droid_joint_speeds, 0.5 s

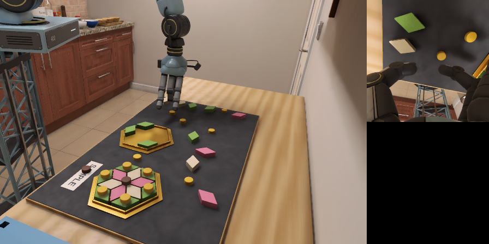R joints -10 44 -16 120 30 21 69, 608 -30 69, -1 -1 -100, -15 -99 1, 42, tips 0 -34 158, 30 124 157, 0 31 160, -30 122 159. Torso joints 672. Camera 610 -1037 478, 4 89 -46, 100 -2 5

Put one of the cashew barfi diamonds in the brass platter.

[-0.09, 0.10, 0.09, -0.18, -0.20, 0.04, -0.23, 0.72, 0.000, 0.000, 0.000, 0.000, 0.000, 0.000, 0.000, 0.000, 0.000, 0.000, 0.000, 0.000, 0.000]
